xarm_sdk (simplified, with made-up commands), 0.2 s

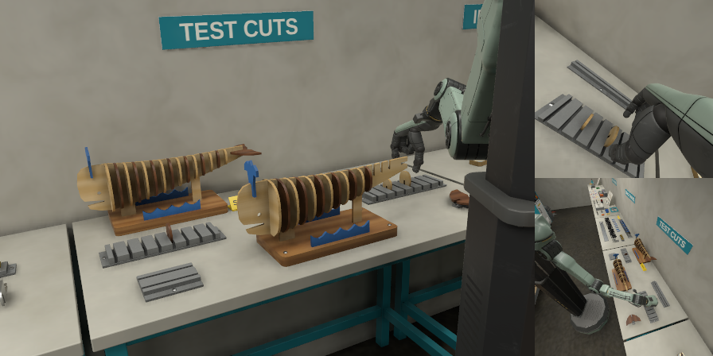R 793 -52 891, 5 3 -100, 90 43 6, 42, tips 19 14 148, 19 98 150, 8 52 89, -13 49 79. Base. Camera -574 341 1307, 95 2 -31, 1 -100 -5
arm.set_servo_cartesian([792.8, -51.5, 890.9, 176.4, -0.4, 115.7])
arm.set_gripper_position(309)
arm.move_thumb(19.3, 14.0, 148.4)
arm.move_index(19.3, 97.8, 149.7)
arm.move_middle(8.1, 52.0, 89.0)
arm.move_ring(-13.2, 48.5, 79.3)
base.move(0.0, 0.0, 0.0)

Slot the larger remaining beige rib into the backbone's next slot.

arm.set_servo_cartesian([794.4, -51.5, 885.7, 176.1, -0.1, 115.6])
arm.move_index(19.4, 97.9, 149.7)
arm.move_middle(8.1, 52.0, 88.6)
arm.move_ring(-13.2, 48.5, 79.4)
